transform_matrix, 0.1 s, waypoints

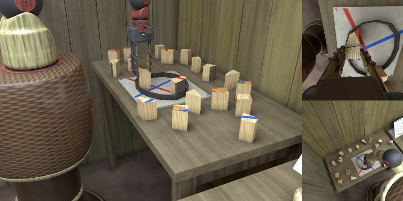R 409 186 95, 1 -1 -100, 97 25 1, 45. Base. Camera 258 -904 497, 15 88 -44, 98 -17 -1
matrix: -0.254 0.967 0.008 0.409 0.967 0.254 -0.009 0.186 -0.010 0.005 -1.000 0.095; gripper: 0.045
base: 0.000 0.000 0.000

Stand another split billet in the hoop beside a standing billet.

matrix: -0.254 0.967 0.009 0.409 0.967 0.254 -0.008 0.187 -0.010 0.006 -1.000 0.088; gripper: 0.041
base: 0.001 0.000 0.000
